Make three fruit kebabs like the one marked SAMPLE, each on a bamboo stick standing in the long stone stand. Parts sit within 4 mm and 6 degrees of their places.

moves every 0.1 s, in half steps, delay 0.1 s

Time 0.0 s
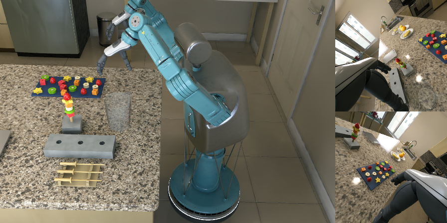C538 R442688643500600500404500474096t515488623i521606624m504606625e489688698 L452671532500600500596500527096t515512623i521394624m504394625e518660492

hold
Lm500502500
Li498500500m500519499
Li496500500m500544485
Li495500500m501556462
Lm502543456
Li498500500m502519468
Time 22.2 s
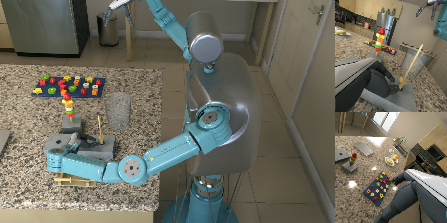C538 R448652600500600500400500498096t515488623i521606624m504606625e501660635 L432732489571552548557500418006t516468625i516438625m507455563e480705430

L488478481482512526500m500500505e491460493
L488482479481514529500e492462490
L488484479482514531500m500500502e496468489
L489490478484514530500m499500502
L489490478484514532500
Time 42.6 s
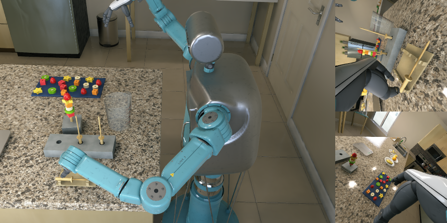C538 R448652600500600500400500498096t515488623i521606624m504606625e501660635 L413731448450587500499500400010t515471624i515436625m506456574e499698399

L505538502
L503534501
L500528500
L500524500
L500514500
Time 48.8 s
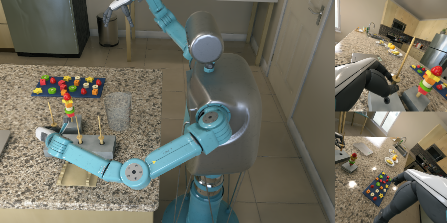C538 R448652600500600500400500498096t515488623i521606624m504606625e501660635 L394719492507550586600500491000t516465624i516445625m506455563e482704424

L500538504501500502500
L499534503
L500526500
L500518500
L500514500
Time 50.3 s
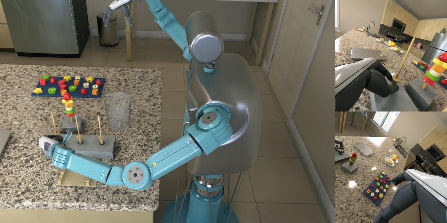C538 R448652600500600500400500498096t515488623i521606624m504606625e501660635 L394732493507550586600502491000t516465624i517444625m506455563e483711428

L500514500
hold
hold
hold
Lt500494498i501506498
L499500498t500501500i500501500
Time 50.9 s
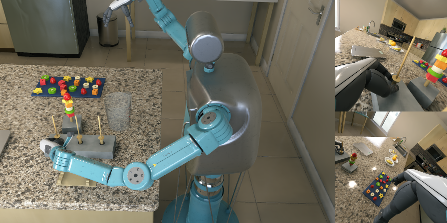C538 R448652600500600500400500498096t515488623i521606624m504606625e501660635 L394735493507550586600502491000t516465624i517444625m506455563e484712429

L498498490i500499500
L498494479t500501500i500498500
L498486467t500501500i500498500
L499474460498500501500t500502500i500497500e504482471
L506452459498496501500t500506500i499492500m500499503
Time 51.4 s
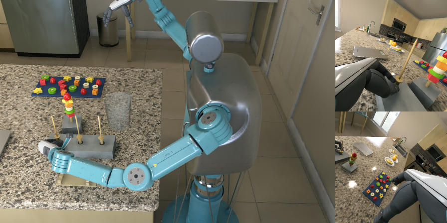C538 R448652600500600500400500498096t515488623i521606624m504606625e501660635 L393734489507550586600502491003t516467624i517442625m506455563e484711427

L514432464496494501500i499492500m500500505
L528424455494490500500t499504500m500503506
L539424440491484499500t499502500i499497500m500502506
L548430425489482498500m500499504
L551436422489480498500m500499504
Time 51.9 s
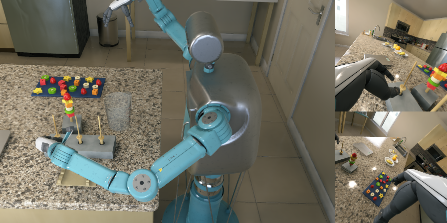C538 R448652600500600500400500498096t515488623i521606624m504606625e501660635 L398718476499554584600502499012t515473624i516434625m506457569e490703411

L551442420489480498500
L552446420489480498500
L553450415488480496500m500500502e566452442
L553452415488480496500
L553454415488480496500
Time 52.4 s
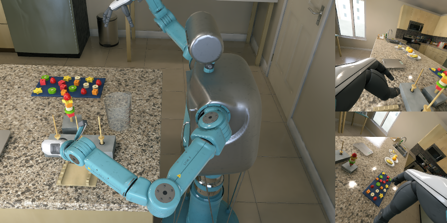C538 R448652600500600500400500498096t515488623i521606624m504606625e501661635 L411703454485563576598501518014t515473624i515433625m506456573e506692392

L555456414487478494500
L554458412487478494500
L554460412487478494500
L554462412487480494500
L554462412486478492500
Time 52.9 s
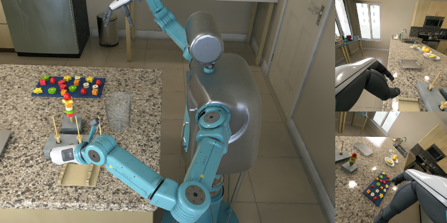C538 R448652600500600500400500498096t515488623i521606624m504606625e501660635 L424692431473572564593501538014t515473624i515433625m507456574e524682382

L554464412488478492500
L554464412488478492500
L554466412488478492500
L553466411488478492500
L553468411490478491500
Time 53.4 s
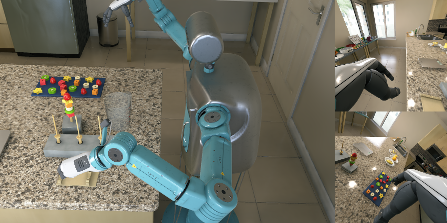C538 R448652600500600500400500498096t515488623i521606624m504606625e501660635 L438683407467580549583500555014t515473624i515433625m507456574e539676379

L551470416490478491500
L543476429491482493500
L531484447493486494500
L517490472
hold
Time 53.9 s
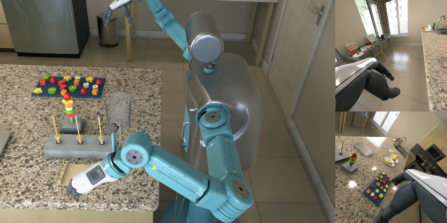C538 R448652600500600500400500498096t515488623i521606624m504606625e501660635 L450676387465586537572500569014t515473624i515433625m507456574e547673379

L499500498499500498500
hold
hold
hold
B499498502
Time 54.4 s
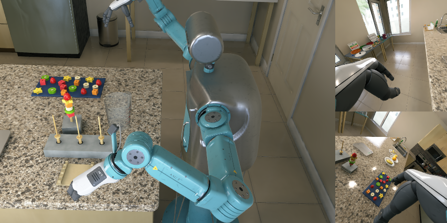C538 R448652600500600500400500498096t515488623i521606624m504606625e501660635 L450676385466587536572500570014t515473624i515433625m507456574e547673379

B497494509
L501500502 B495489519
B492484530
B489478539
B487473548
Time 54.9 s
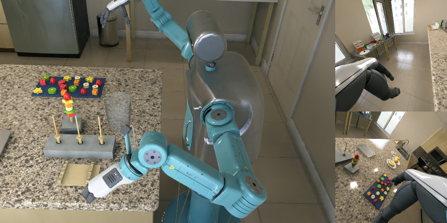C538 R444652597500600500400500491096t515488623i521606624m504606625e496660636 L462676384463587534567500574014t515473624i515433625m507456574e556673383

B486469556
B484465563
B482461568
B481458573
B481457576
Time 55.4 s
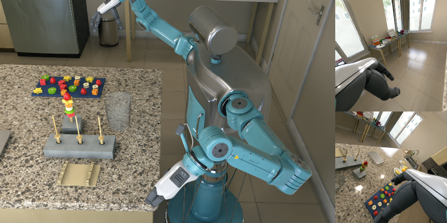C538 R436652587500600500405500468096t515488623i521606624m504606625e478660637 L502676384456587524548500588014t515473624i515433625m507456574e592673404

B481456579
B481455579
B481455579
B481456577
B481458574
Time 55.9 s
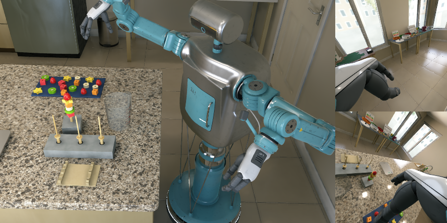C538 R428652572501600500419500441096t515488623i521606624m504606625e454660632 L552676398451587510520500598014t515473624i515433625m507456574e632673443

B482461569
B484465563
B486468556
B488472549
B489478541
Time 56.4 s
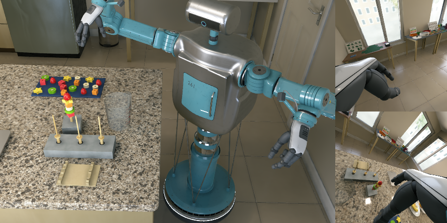C538 R426652559500600500436500423096t515488623i521606624m504606625e435660623 L588676420450587498495500600014t515473624i515433625m507456574e656673485

B491483531
B494488521
B497494511
hold
hold
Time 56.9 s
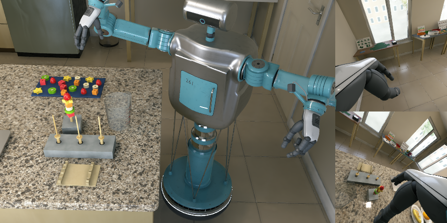C538 R425653554501600500443500418096t515488623i521606624m504606625e428660617 L600676430451587493486500599014t515473624i515433625m507456574e662673504

hold
hold
hold
hold
hold
R498500501
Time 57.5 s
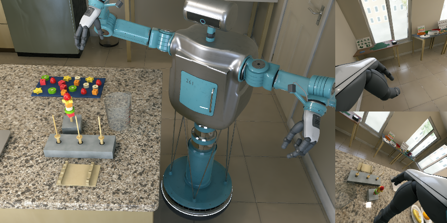C538 R426652554500600500443500418096t515488623i521606624m504606625e429660617 L600676429451587494487500599014t515473624i515433625m507456574e662673503

R490504502501498497500
R476510505504496494500
R459516510505494492500
R442524516506490487500e499506520
R426532525506488483500e499510526
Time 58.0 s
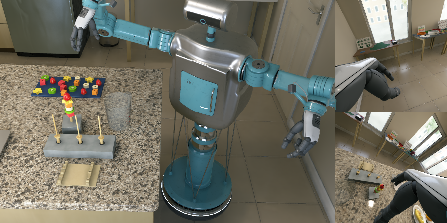C538 R420655555505600503446505416096t515488623i521606624m504606625e428662618 L600676429451587494487500599014t515473624i515433625m507456574e662673503

R412540534504488481500e500508532
R401550543499488481500e500514532 Le500498500
R394560558495490483500e500516534
R390570571492492484500e500518532
R393572583489496489500e500516534
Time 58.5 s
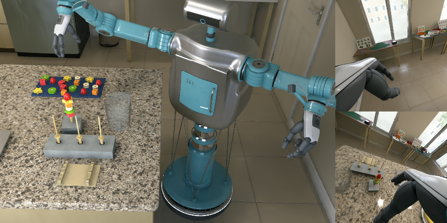C538 R396668567522597504457514411096t515488623i521606624m504606625e428665626 L600676429451587494487500599014t515473624i515433625m507456574e662673503

R398578597488500492500e505516535
R408580605488504496500e505514535
R419576607487506501500e507514534
R434570605489508504500e506512532
R449562599491508505500e508512527
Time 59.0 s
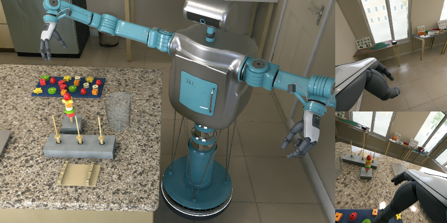C538 R372687593527596493456506410096t515488623i521606624m504606625e429669635 L600676429451587494487500599014t515473624i515433625m507456574e662673503

R462550584494508507500e504510522
R475538563498506505500e504508516
R486524540500504504500e502506510
R492510518e502504506
R497502503e501500502
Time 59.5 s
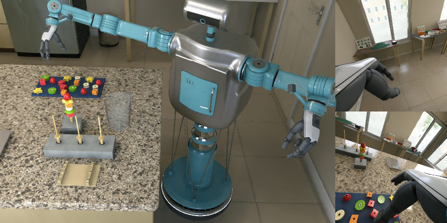C538 R365698610523596487451500413096t515488623i521606624m504606625e430671639 L600676429451587494487500599014t515473624i515433625m507456574e662673503

hold
hold
hold
R501524502t500504501i500497501m500496500
R501550504t500509501i500491501m500491500
R500576506t500511501i500489501m500488500
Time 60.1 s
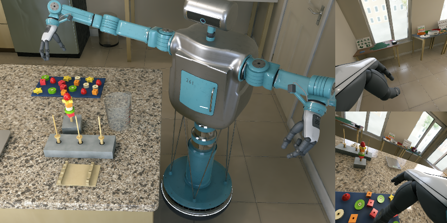C538 R364700610523597487451500413096t515489623i521605624m504606625e431672640 L600676429451587494487500599014t515473624i515433625m507456574e662672504

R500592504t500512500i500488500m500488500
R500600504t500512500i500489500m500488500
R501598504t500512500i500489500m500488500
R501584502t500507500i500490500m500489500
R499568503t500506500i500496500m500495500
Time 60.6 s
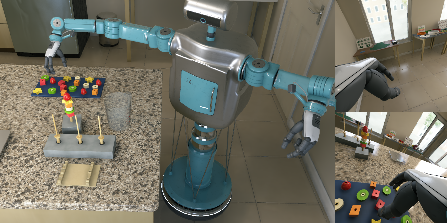C538 R365723611523597487451500413065t515507624i521587626m504587625e433679647 L600676429451587494487500599014t515473624i515433625m507456574e662672504

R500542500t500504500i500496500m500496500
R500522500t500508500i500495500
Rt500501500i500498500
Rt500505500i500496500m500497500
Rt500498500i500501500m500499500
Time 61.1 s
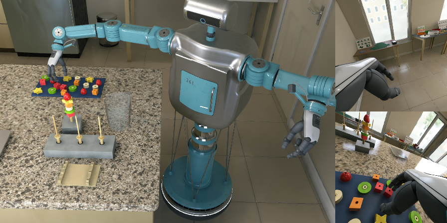C538 R365733611523597487451500413049t515515624i521578626m504580625e433682646 L600676429451587494487500599014t515473624i515433625m507456574e662672504

Rt500499500m500501500
R500500500m500501500
Rm500501500
hold
R496500500500506500500
R486496501500514500500
R477494502500524500500
R468492502500532500500
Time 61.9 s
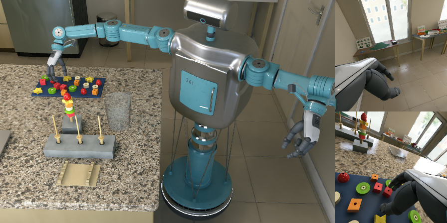C538 R363733611522597486447500415050t515514624i521579626m504580625e433682647 L600676429451587494487500599014t515473624i515433625m507456574e662672504

R465492503500534500500
R463490504498536501500
R462492502498536501500
R465492503500536500500
R464494501500536500500
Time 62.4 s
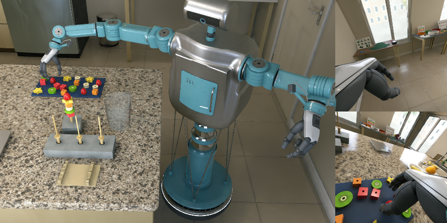C538 R354731612517596480424500435050t515514624i521579626m504580625e433681647 L600676429451587494487500599014t515473624i515433625m507456574e662672504

R464496501501536502500
R464500501501536502500
R465502503500536500500
R467506502500534500500
R470512501501530502500
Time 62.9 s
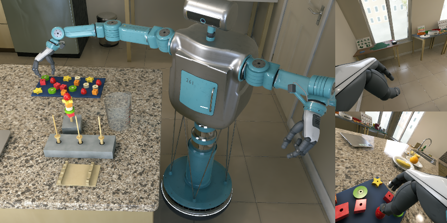C538 R345730612510596475407500463050t515514624i521579626m504580625e432681645 L600676429451587494487500599014t515473624i515433625m507456574e662672504

R477516501501522502500
R487514501500512500500
R496508501
R500504500
hold
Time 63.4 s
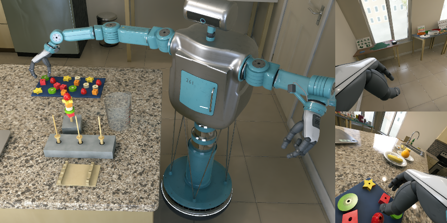C538 R340733612505596474402500479050t515514624i521579626m504580625e431683642 L600676429451587494487500599014t515473624i515433625m507456574e662672504

hold
R500500500
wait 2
R497512499500502500500t500505500i500495500m500495500
R492524497502504499500
R494534496502504499500t500505500i500495500m500495500
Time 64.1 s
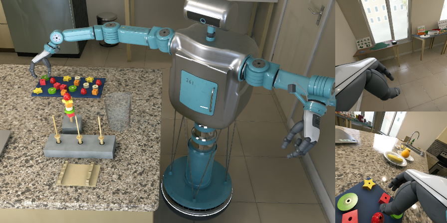C538 R340734612505596474402500480049t515515624i521579626m504579625e431683642 L600676429451587494487500599014t515473624i515433625m507456574e662672504

R497536497t500504500i500494500m500495500
R500530500t500504500i500494500m500495500
R500518500t500504500i500494500m500495500
R498510501t500504500i500494500m500495500
Rt500504500i500494500m500495500
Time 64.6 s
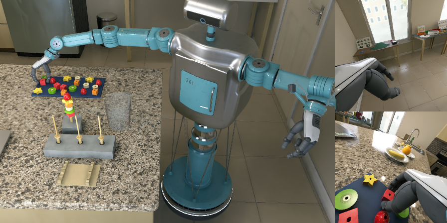C538 R339742612505597475402500481033t515522625i521569626m504571625e430686638 L600676429451587494487500599014t515473624i515433625m507456574e662672504

Rt500505500i500494500m500495500
Rt500505500i500494500m500495500
Rt499500500i500498500m500495500
Rm500498500
Rt500506499i500496499
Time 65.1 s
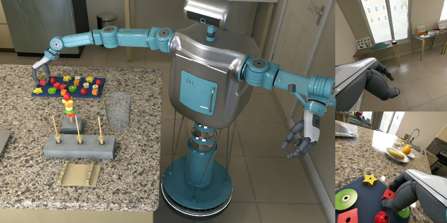C538 R338742612505597475402500481023t515525625i521563626m504564626e430686638 L600676429451587494487500599014t515473624i515433625m507456574e662672504

Rt501510498i500494498m500500499
Rt501510498
R500488500i500494498m500498499
R502466499
R508448486
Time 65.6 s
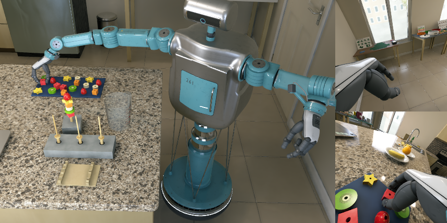C538 R338741612505597475402500481022t515526624i521562626m504564625e430686638 L600676429451587494487500599014t515473624i515433625m507456574e662672504

R518442463500502500500
R529444437
R540446420498504501500
R544448410
R545450405499504498500
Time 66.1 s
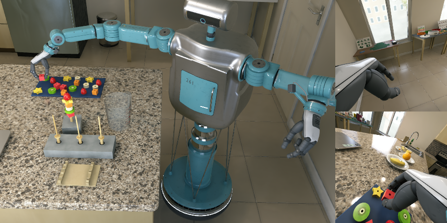C538 R344727600504597475401500483021t515526624i522562626m504564625e432680645 L600676429451587494487500599014t515473624i515433625m507456574e662672504

R546454403
R546456403499502498500e491490478
R547458405500504500500
R546458403
R548462402499502498500
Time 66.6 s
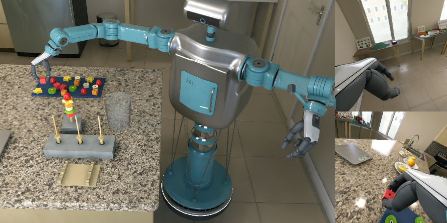C538 R356715575504597474401500486021t515526624i522562626m504564625e431678641 L600676429451587494487500599014t515473624i515433625m507456574e662672504

R547460400497502499500
R548462402500504500500
R546464403500504500500
R548464402
R547464400500502500500e497484422
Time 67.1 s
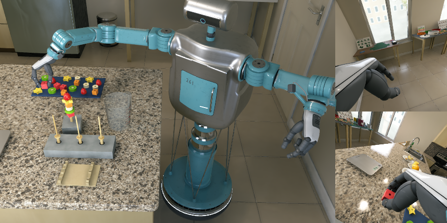C538 R368705550503597474401500489021t515526624i522562626m504564625e427677626 L600676429451587493487500599014t515473624i515433625m507456574e662672504

R547466400500504500500e501480414
R547468400500504500500e507478414
R549472399500504500500e513478411
R549472399
R549476399500504500500
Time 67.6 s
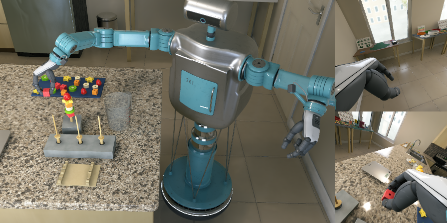C538 R380696523502597474400500492021t515526624i522562626m504564625e428672604 L600676429451587493487500599014t515473624i515433625m507456574e662672504

R549480399
R546490403500504500500
R541502413
R529510437499502503500t502508498
R516512468
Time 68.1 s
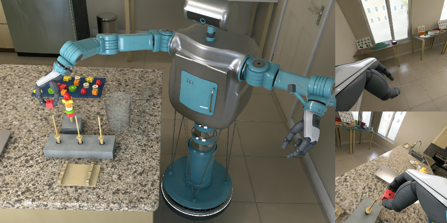C538 R392693498502597474400501495021t515526624i522562626m504564625e437667579 L600676429451587493487500599014t515473624i515433625m507456574e662672504

R503510492
R500506500
hold
hold
R500500500
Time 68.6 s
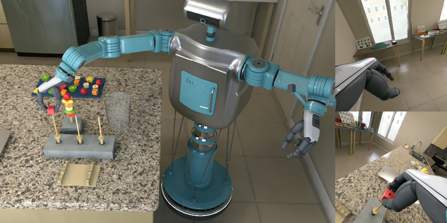C538 R394695494501596474400500496021t516527624i522562626m504563625e439668575 L600676429451587494487500599014t515473624i515433625m507456574e662672504

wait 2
R499510498
R499518496501500497500
R499520496
R499516498
hold
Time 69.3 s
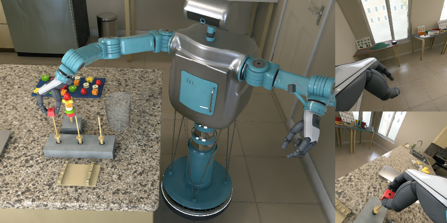C538 R393698493502597474400501496021t516526624i522562626m504563625e440669575 L600676429451587494487500599014t515473624i515433625m507456574e662672504

hold
hold
R500496500
R500486500
R500482500
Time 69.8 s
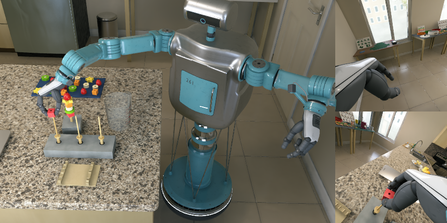C538 R393698493502597474400501496021t516527624i522562626m504563625e440670575 L600676429451587494487500599014t515473624i515433625m507456574e662672504

R500484500
hold
R500496500
hold
hold
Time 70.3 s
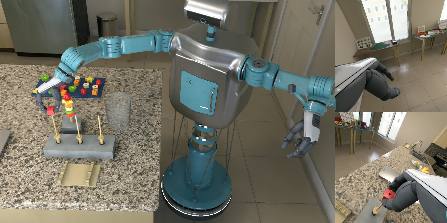C538 R393695493502597474400501496021t516527624i522562626m504563625e440668574 L600676429451587494487500599014t515473624i515433625m507456574e662672504

hold
R498508501t500508498
R499518503499500503500
R499522503
R498518501
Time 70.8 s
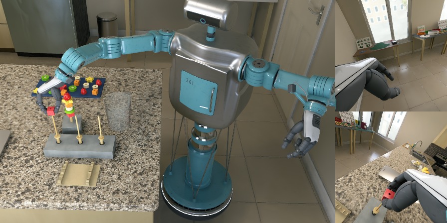C538 R393696493501597474400500496021t516527624i522562626m504563625e440669575 L600676429451587494487500599014t515473624i515433625m507456574e662672504

hold
hold
R502500499
Re500494500
hold
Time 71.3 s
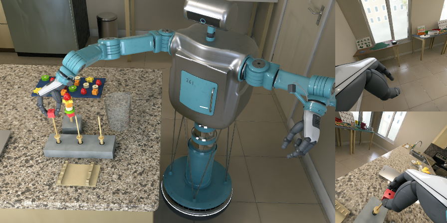C538 R393699493501596474400500496021t516527624i522562626m504564625e439671575 L600676429451587494487500599014t515473624i515433625m507456574e662672504

hold
hold
R498526501
R500552500
R500572500
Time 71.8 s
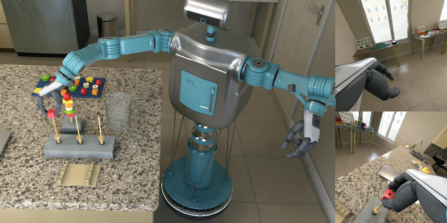C538 R393700493501596474400500496021t516527624i522562626m504564625e439671576 L600676429451587494487500599014t515473624i515433625m507456574e662672504

R500578500
R500582500
R500578500e497532508
R500560500
R501540502
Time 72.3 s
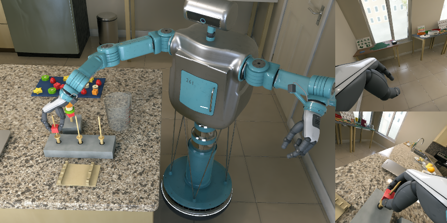C538 R393720493501596474400500496021t516527624i522562626m504564625e437681578 L600676429451587494487500599014t515473624i515433625m507456574e662672504

R500518500
R500506500
hold
hold
Rt500504499i499497499
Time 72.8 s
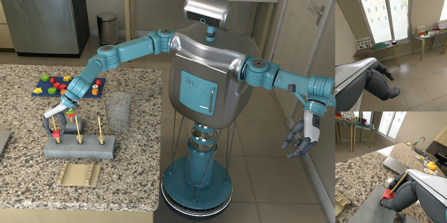C538 R393726493501596474400500496021t516527624i522562626m504564625e437683578 L600676429451587494487500599014t515473624i515433625m507456574e662672504

Rt500499500i500499500m500499500
R500498500i500501500m500501500
Rt500499500i500502500m500502500
R500498500t500499500i500503500m500503500
R500492500t500498500i500503500m500503500
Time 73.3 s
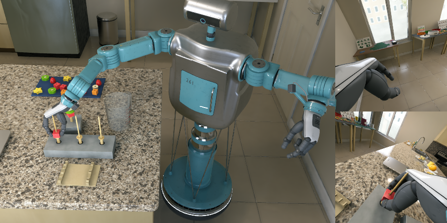C538 R393725493501596474400500496025t515524624i521564626m504565625e437683578 L600676429451587494487500599014t515473624i515433625m507456574e662672504

R500468500t500495500i500508500m500506500
R500442500t500496500
R500416500t500499500m500504500
R500400500
R499394503
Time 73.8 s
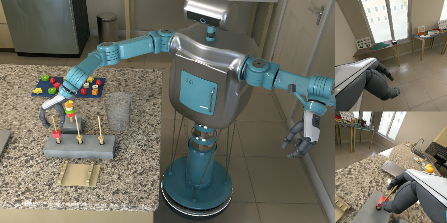C538 R393712493501596474400500496036t515521624i521572626m504571625e437678578 L600676429451587494487500599014t515473624i515433625m507456574e662672504

R498396511500496500500e504442499
R491412538500486500500
R482432569500478500500
R474456592500470500500
R473472601500466500500
